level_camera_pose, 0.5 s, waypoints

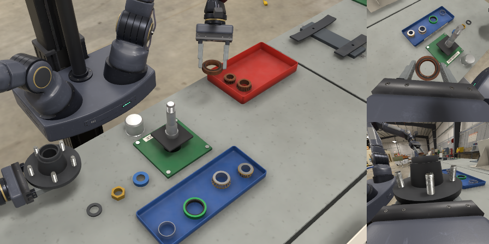R -357 882 707, 86 1 51, 51 1 -86, 77. L 83 783 1038, -6 76 -64, -100 0 9, 63. Base. Camera 994, -1 70 71, 100 1 0
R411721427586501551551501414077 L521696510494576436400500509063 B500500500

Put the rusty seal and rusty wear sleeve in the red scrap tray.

R411719427586499551551501414067 L540700533503576436400500496053
